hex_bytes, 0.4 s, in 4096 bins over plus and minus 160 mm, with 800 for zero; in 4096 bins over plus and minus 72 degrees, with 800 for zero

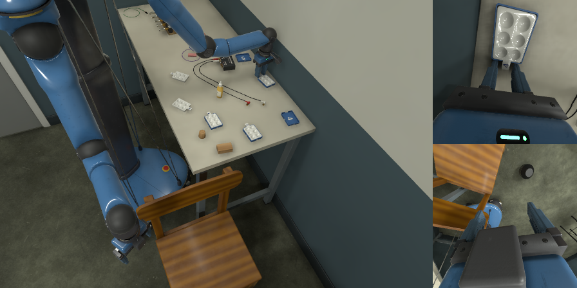R -206 941 284, 0 100 0, -56 0 -83, 94. L 290 982 1216, 0 100 0, -84 0 -55, 32. Base. Camera 1000, 4 80 60, 100 -6 0

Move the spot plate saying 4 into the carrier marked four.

80080080080080080000080680280D800800800FFF800800800
